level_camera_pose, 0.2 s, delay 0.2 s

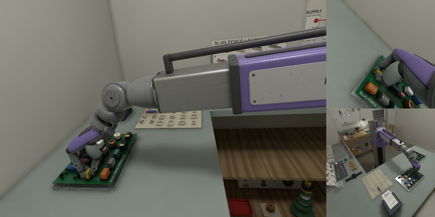R -236 334 427, -5 100 0, -100 -5 0, 2, tips 14 39 121, 24 58 122, 2 55 122, -8 29 64, -17 31 57. Base. Camera 376, -4 38 93, 99 10 0
R441583357495600500400495500002t500500500i500500500m500500500r500500500l500500500 B500500500

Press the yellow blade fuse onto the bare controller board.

R441586357496600500400496500000t502524488i497488496m503486493r500500499l501500501
